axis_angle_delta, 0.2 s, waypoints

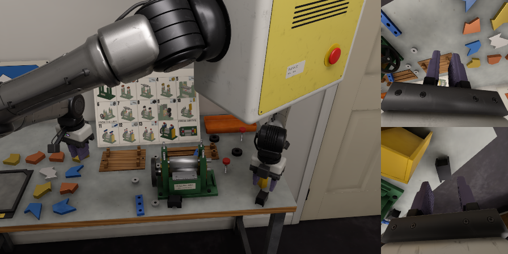R 50 -110 88, 0 0 -100, -92 -39 0, 44. L 414 341 189, 0 -1 -100, 88 48 -1, 18. Base. Camera -422 521 830, 66 -48 -57, -59 -81 -1

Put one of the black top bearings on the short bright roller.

right position: 0.0 0.0 -0.6; rotation: 0.57 0.29 -0.77 0.1
left position: 0.0 0.0 0.0
base: 0.0 0.0 0.0
